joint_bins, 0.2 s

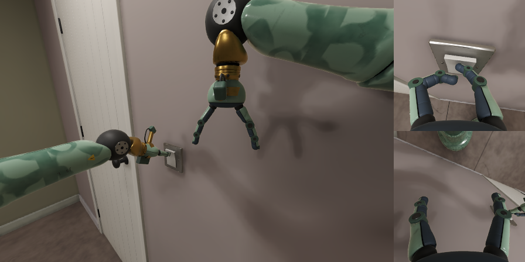R joints 75 11 -70 96 76 -108 -10, 356 39 1272, 0 0 -100, 0 100 0, 83, tips 0 -49 96, 0 49 97. L joints 21 41 -26 90 -135 29 -90, 512 223 1165, 85 -30 -44, -33 -94 0, 0, tips 0 0 97, 0 -7 72. Torso joints 671. Camera 121 25 1350, 94 24 -25, 25 -97 0

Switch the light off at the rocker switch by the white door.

128 128 128 128 128 128 128 255 128 128 128 128 128 128 132 126 126 123 129 128 126 0 128 128 128 128 128 128 128
